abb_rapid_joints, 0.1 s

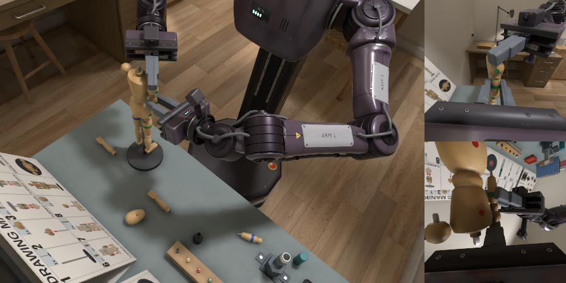R joints 108 66 -112 128 -4 -16 -85, 548 -54 347, 70 68 -22, -70 72 0, 0. L joints 64 34 -57 85 -53 33 49, 546 -49 288, -7 -97 -25, -100 7 0, 17. Torso joints 721. Base. Camera 887 284 827, -52 -26 -81, -60 79 13
T_ROB_R: MoveAbsJ [107.8,66.2,-112.4,127.9,-4.4,-15.7,-84.9], vmax, fine, tool0;
T_ROB_R: g_MoveTo 0.0;
T_ROB_L: MoveAbsJ [64.3,33.9,-56.9,84.7,-52.8,33.1,49.4], vmax, fine, tool0;
T_ROB_L: g_MoveTo 17.4;
Set_torso [721.3];
Set_base [0.0,0.0,0.0];

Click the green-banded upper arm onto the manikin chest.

T_ROB_R: MoveAbsJ [109.3,65.8,-115.2,128.0,-3.1,-15.9,-85.0], vmax, fine, tool0;
T_ROB_R: g_MoveTo 0.9;
T_ROB_L: MoveAbsJ [64.9,33.8,-56.5,84.9,-53.2,33.1,50.2], vmax, fine, tool0;
T_ROB_L: g_MoveTo 0.3;
